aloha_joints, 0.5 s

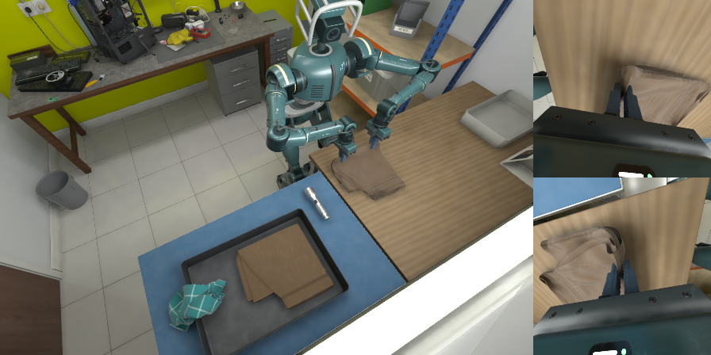R joints 91 31 -96 116 82 -80 -5, 396 -62 59, 11 7 -99, -99 -1 -11, 8. L joints 91 41 -97 121 81 -78 -10, 398 112 60, 13 -8 -99, 99 0 13, 7. Torso joints 321. Base. Camera 903 -668 1021, -50 21 -84, 44 90 -4
[1.583, 0.722, -1.689, 2.104, 1.409, -1.367, -0.178, 0.07, 1.582, 0.540, -1.683, 2.022, 1.424, -1.396, -0.083, 0.07, 0.321, 0.000, 0.000, 0.000]

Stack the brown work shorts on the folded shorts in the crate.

[1.615, 0.721, -1.658, 2.098, 1.458, -1.400, -0.190, 0.06, 1.611, 0.542, -1.652, 2.014, 1.469, -1.426, -0.097, 0.05, 0.321, 0.000, 0.000, 0.000]
